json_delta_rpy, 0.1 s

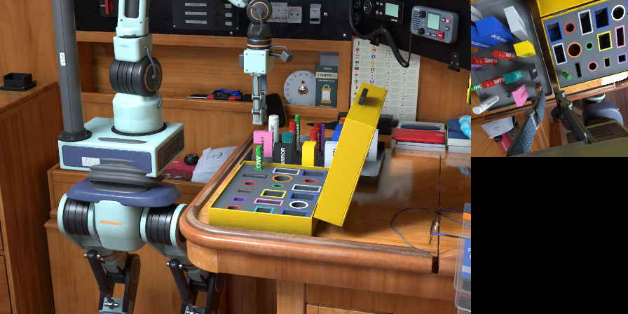R 98 -318 171, -1 0 -100, -100 0 1, 23. Base. Camera -1704 -760 720, 91 26 -34, 27 -96 -1

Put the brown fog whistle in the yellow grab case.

{"arm": {"position": {"x": 14.7, "y": 3.9, "z": -8.8}}}
